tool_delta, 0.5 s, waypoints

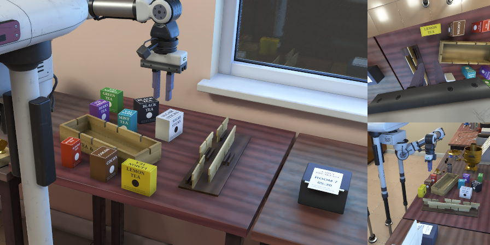R -30 495 1269, 0 100 -1, -93 1 37, 23. Base. Camera 750, 2 41 91, 100 -5 0

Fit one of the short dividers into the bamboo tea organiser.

R481407626500500493500 B500500500
